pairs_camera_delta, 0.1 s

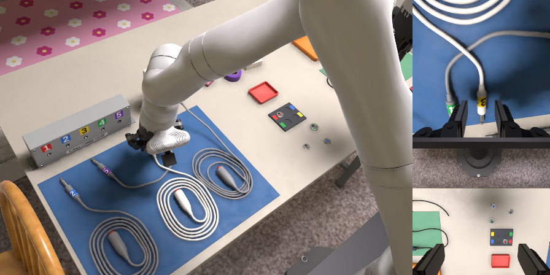R 402 -160 821, -11 59 80, -79 44 -43, 85. L -131 14 890, -21 38 90, -90 28 -33, 34. Camera 776, 11 -59 -80

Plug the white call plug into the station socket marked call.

R: position x=+0 y=+0 z=+0 | L: position x=-1 y=+7 z=+10 rotation rx=+0.2 ry=-0.2 rz=+0.1
